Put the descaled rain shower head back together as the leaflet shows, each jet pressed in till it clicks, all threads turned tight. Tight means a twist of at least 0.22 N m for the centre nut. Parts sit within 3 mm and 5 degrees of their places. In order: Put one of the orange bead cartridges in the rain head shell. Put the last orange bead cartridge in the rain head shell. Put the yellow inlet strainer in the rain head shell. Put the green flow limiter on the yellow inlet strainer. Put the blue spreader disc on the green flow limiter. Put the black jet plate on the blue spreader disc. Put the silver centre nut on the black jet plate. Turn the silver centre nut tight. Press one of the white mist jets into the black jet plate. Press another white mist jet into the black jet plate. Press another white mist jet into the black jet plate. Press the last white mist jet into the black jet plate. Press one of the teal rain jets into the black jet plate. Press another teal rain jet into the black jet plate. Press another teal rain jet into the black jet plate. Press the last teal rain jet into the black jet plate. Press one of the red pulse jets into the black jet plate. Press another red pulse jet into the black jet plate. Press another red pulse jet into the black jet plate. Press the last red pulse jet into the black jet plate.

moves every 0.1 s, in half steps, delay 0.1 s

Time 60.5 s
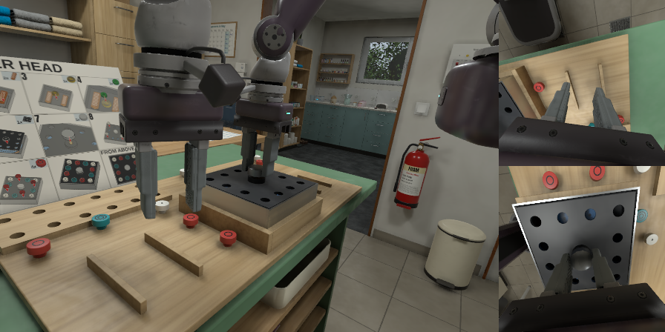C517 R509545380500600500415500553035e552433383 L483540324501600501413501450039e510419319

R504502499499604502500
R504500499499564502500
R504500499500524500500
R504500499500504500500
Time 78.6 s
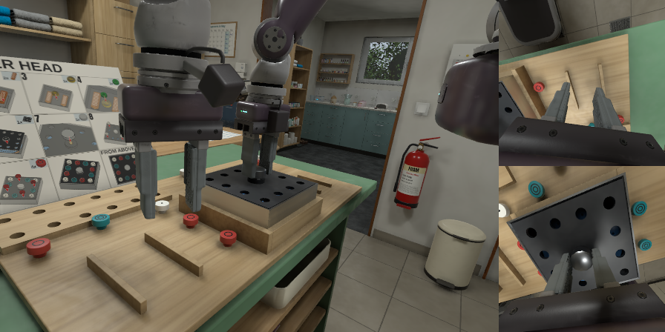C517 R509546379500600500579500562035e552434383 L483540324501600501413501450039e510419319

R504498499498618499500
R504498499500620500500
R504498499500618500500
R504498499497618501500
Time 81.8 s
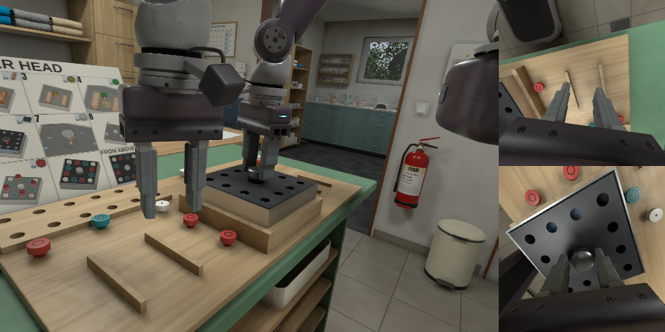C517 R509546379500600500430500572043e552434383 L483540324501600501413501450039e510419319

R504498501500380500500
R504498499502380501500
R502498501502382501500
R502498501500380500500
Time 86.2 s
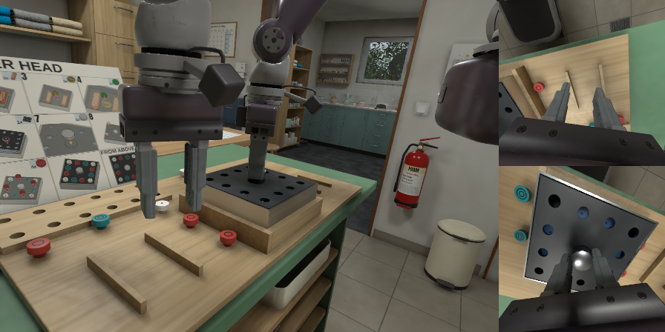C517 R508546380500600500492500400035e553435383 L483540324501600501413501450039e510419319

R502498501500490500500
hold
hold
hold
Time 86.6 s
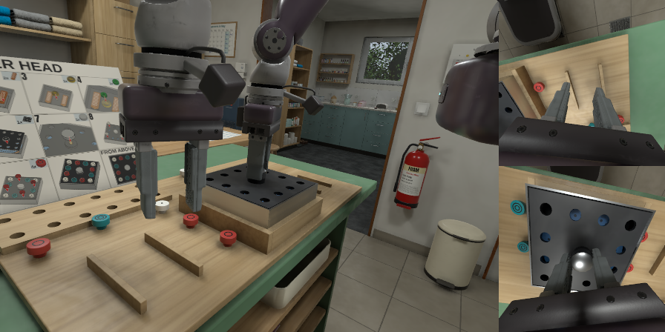C517 R509547380500600500475500403036e553435383 L483540324501600501413501450039e510419319

hold
R502498501499500502494
hold
R502498501500502500500
R502498501500514500500
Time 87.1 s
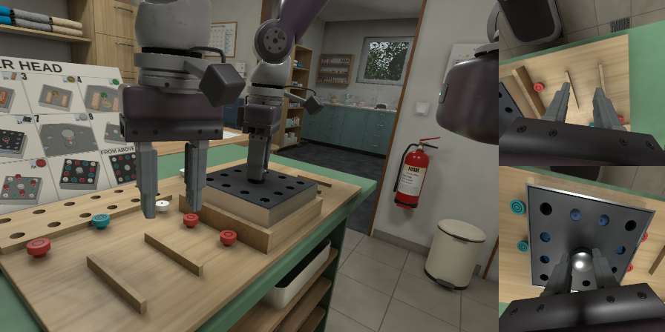C517 R509547380500600500475500403035e553435383 L483540324501600501413501450039e510419319

R502498501500528500500
R502498501500536500500
R502498501500536500500
R502498501499524502500
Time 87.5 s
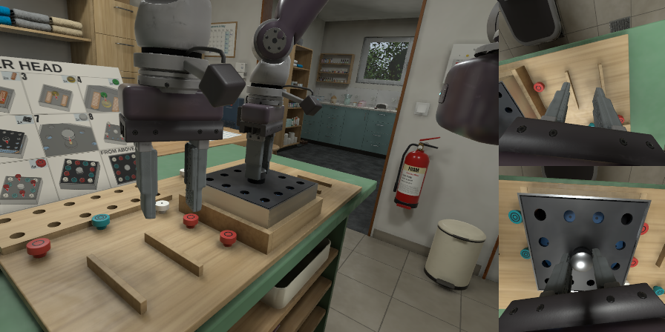C517 R509547379500600500458501409035e552435383 L483540324501600501413501450039e510419319

hold
R502498501500502500500
hold
hold
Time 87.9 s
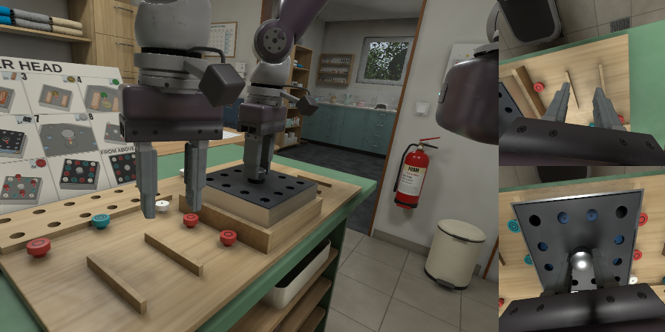C517 R509547380500600500449500414035e553435383 L483540324501600501413501450039e510419319

R502498501500510500500
R502498501500520500500
R504498499500524500500
R504498499499524502500
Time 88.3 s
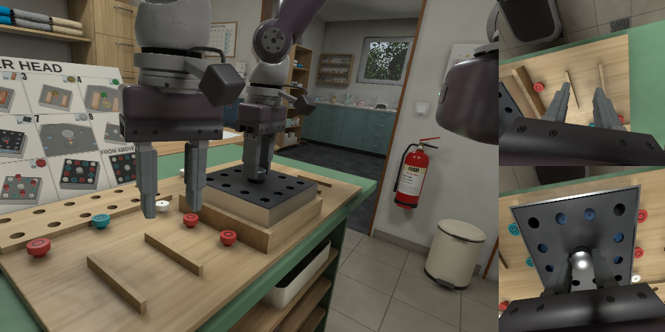C517 R508547380500600500443501418035e552435383 L483540324501600501413501450039e510419319

R504498499499516502500
hold
hold
R504498499500502500510
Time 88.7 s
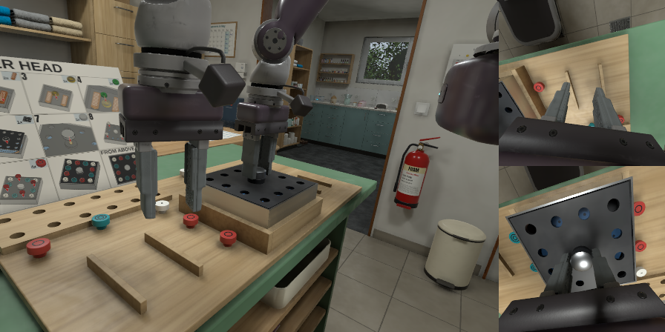C517 R509547380500600501435500424035e553435383 L483540324501600501413501450039e510419319

R504498499500502500508
hold
R502498501
R501492503 L502498505500500500497
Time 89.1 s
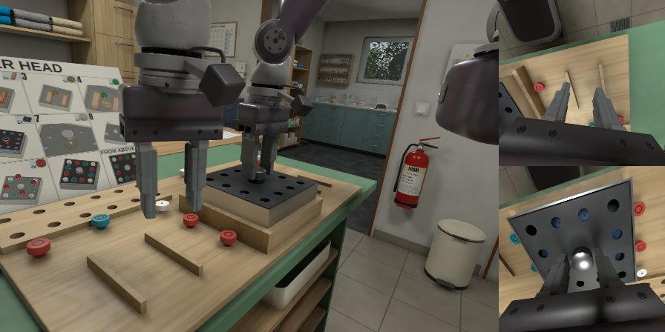C517 R509547379500600501434500425043e553435383 L483540324501600501413501450039e510419319

R501468503 L501500532
R503442510500498500495 L498500567
R505436546500490500500 L496500601
R505446589499482502500 L494500625
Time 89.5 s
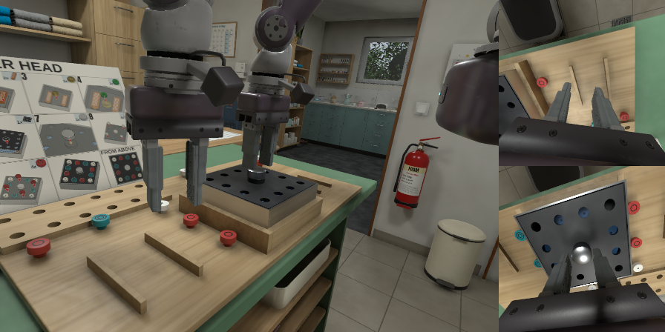C517 R508540380500600501434500424038e555430383 L482541331501600500413501450036e510420324

R504474616499476502500 L492502635
R506502627501474503500 L492502637
R503518628503474503500 L492502637
R505522629503472503500 L494502638
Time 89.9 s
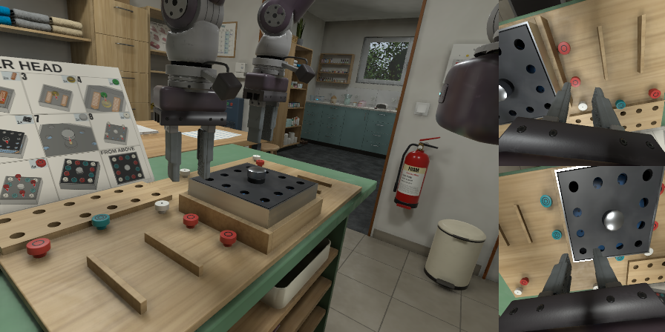C517 R509534402498600499447498415038e558426396 L481541358501600500413500450036e512424341

R505526629503472503500 L494504636
R505526629502472505500 L493508633
R505526629502472505500 L493522629
R505526629503472503500 L495536617
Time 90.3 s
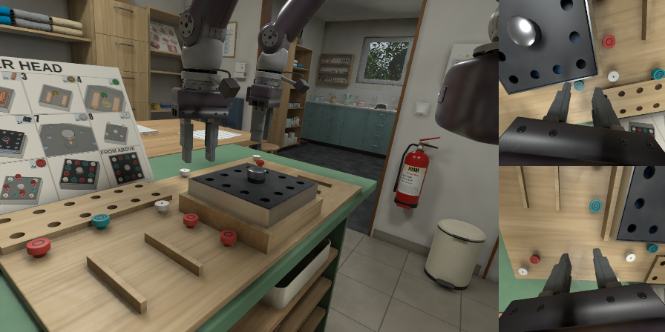C517 R510540430495600499466498406038e558432413 L479543387501600500413500450036e513434357

R503528628505474504500 L498544578
R504528627505474504500 L499542538
R505526625505474504500 L500526513
R504528614505476504500 L501508503
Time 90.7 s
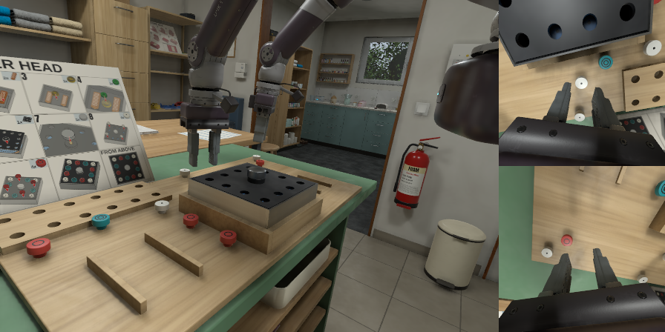C517 R511545454493600499483498402038e560443428 L478551404501600499413500450036e514448366

R503532582503482503500
R503532546503490503500
R502520520504496501500
hold
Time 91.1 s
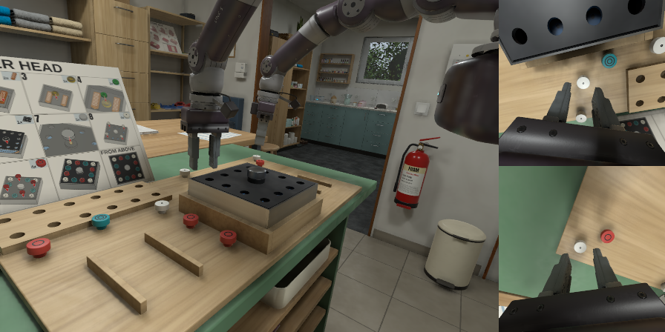C517 R512552476491600499499498400038e562457438 L478553406501600500413501450036e514450367

hold
hold
hold
hold
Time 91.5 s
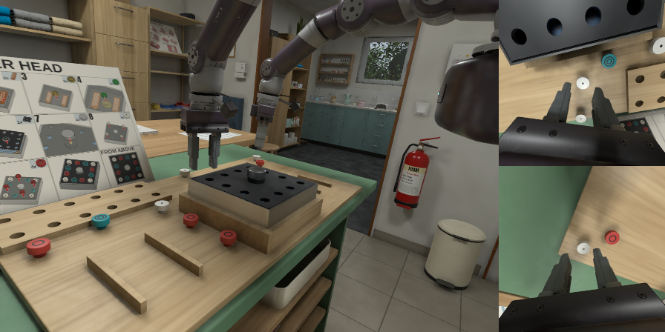C517 R511553476491600500499500400038e562459438 L478553406501600501413501450036e514450367

R501500496 L501498496
R499498496 L499498496
hold
hold
hold
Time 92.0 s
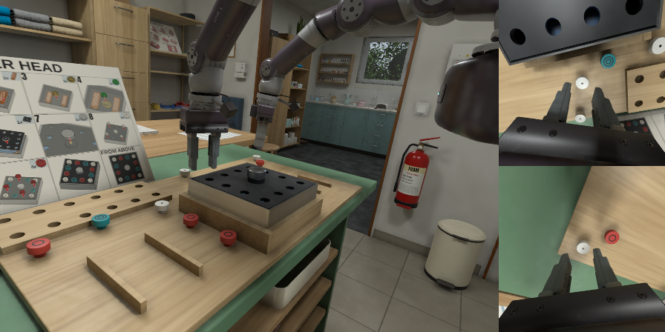C517 R511553476491600500499500400038e562459438 L478553405501600501413501450036e513450367

L501522498
L501544496
L501542496
L501530498
